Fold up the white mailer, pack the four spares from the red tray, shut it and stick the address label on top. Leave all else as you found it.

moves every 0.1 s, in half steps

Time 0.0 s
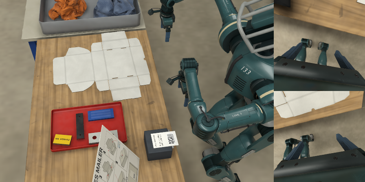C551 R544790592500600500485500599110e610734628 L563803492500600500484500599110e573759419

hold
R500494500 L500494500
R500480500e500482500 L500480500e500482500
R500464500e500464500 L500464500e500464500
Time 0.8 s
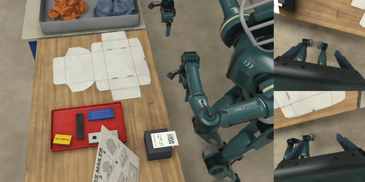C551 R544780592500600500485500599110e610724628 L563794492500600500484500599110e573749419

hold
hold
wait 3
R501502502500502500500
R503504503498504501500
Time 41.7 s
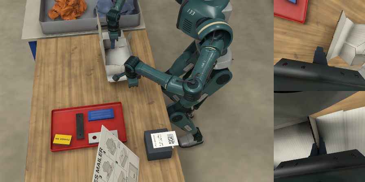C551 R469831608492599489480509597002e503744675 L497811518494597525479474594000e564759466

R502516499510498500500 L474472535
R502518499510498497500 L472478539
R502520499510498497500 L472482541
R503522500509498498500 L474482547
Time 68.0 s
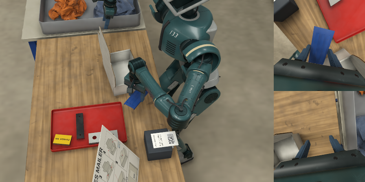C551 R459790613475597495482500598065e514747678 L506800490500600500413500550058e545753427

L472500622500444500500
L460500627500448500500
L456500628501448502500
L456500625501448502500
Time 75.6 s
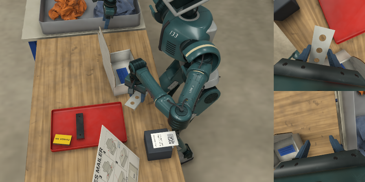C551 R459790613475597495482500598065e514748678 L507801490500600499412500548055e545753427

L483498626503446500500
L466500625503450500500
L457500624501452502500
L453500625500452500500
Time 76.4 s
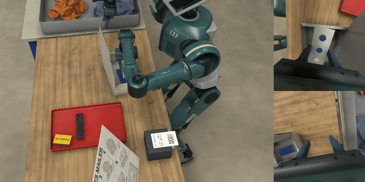C551 R459790613475597495482500598065e514748678 L491802541500600499402500479055e506754468

L476574562501476502500
L487596529
L495596509
L500570500
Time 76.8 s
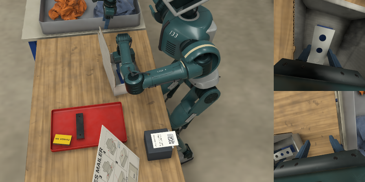C551 R459790613475597495482500598065e514748678 L488820549500600499405500469055e504762477

L502538499
L499516498
hold
L500500500
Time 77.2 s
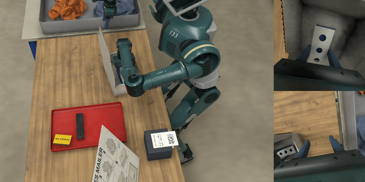C551 R459790613475597495482500598065e514748678 L488825549500600500405500469055e504765476

hold
L500500500500498500514
L500502500
L500494500
L500448500
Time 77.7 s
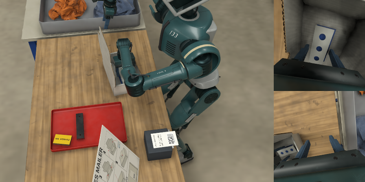C551 R459790613475597495482500598065e514748678 L488825549500600500405500468069e504765476

L502400496500500500486
L510384474500502500500
L519402448
L531444412500502500500
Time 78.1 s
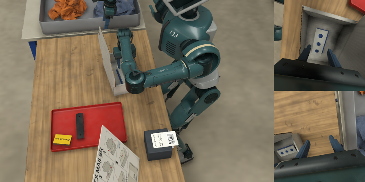C551 R459790613475597495482500598065e514748678 L490804544499600500405499469055e505754471

L542480387499504498500
L549498374
L549502371499504498500
L547502372499504498500
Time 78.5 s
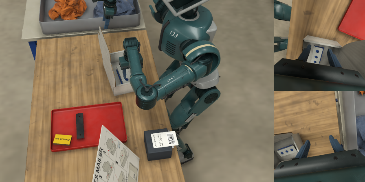C551 R459790613475597495482500598065e514748678 L499801520499600500404499471055e518754447

L547502372499504498500
L540502370499504498500
L526502372499504498500
L486502379499504498500
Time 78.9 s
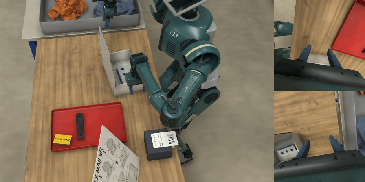C551 R459790613475597495482500598065e514748678 L507801493499600500403499474055e544754428

L445502393499506498500
L407506419499506498500
L386510444499504498500
L372512458499504498500e430496532
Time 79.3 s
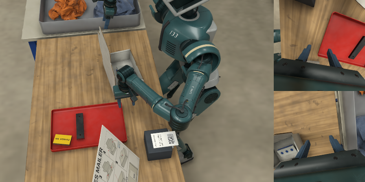C551 R459790613475597495482500598065e514748678 L490802475500600500403500477055e547755426

L368514467498504501500
L368514472498506501500
L367518475
L369518476498504501500
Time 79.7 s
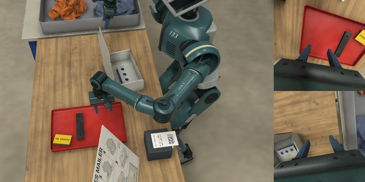C551 R459790613475597495482500598065e514748678 L463804469501600500402501481055e530754436

L373520478498504501500
L388526481498504501500
L406538484498504501500
L430542488
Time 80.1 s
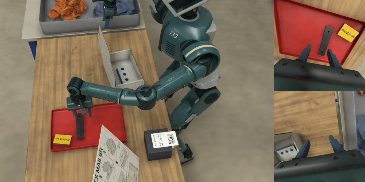C551 R459790613475597495482500598065e514748678 L440809464501600501401501483055e514756453

L464534494
L487520497
L497510500
hold
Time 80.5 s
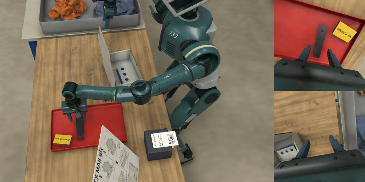C551 R459790613475597495482500598065e514748678 L435814463501600500401501484055e510757460

hold
hold
L503530500498502501500
L503556500
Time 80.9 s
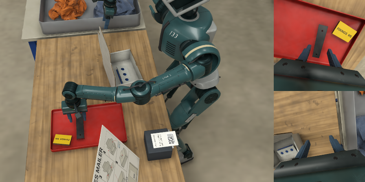C551 R459790613475597495482500598065e514748678 L435816464500600500401500484055e510758459

L503562500500502500500
L501550502
L501534502
L500522500500500500468
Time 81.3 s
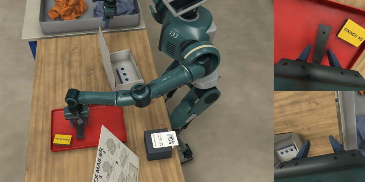C551 R459790613475597495482500598065e514748678 L436827464500600500401500485055e510764460

hold
hold
L501500502
hold
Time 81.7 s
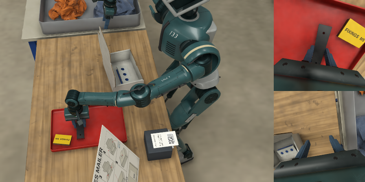C551 R459790613475597495482500598065e514748678 L436828464500600500401500485035e510764461

L500500500
hold
hold
L500492500
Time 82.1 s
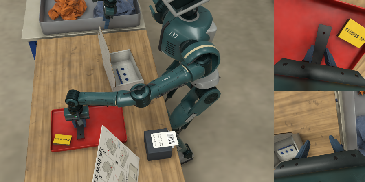C551 R459790613475597495482500598065e514748678 L436828464500600500401500485035e510764461

L501448502
L507402502
L535396505500498500500
L566420510
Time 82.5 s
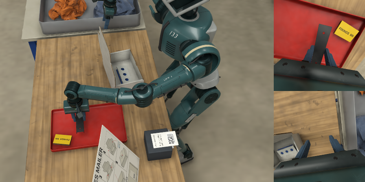C551 R459790613475597495482500598065e514748678 L439812465499600499401499485035e513757454

L590450514502496499500
L608470520502496499500
L623482523502496499500
L627486525502496499500
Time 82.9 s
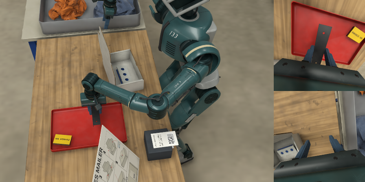C551 R459790613475597495482500598065e514748678 L460805468499600499402499482035e529755437

L630486525502494499500
L630488528
L628488532500496497500
L627490540500494497500
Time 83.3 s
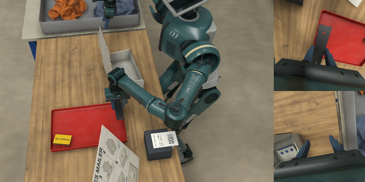C551 R459790613475597495482500598065e514748678 L487802474499600499402499479035e545754427

L616494555502494499500e541494484
L597498576502494499500e507494496
L563500601e451498522
L519502620502496496500e400506549
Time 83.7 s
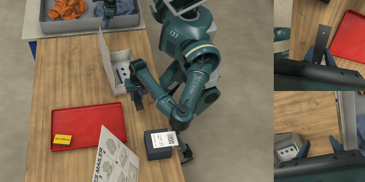C551 R459790613475597495482500598065e514748678 L507801489499600499403499476035e547754426

L482502629502496499500e375504572
L464502629502494499500e375500591
L456498625
L453500625503496500500
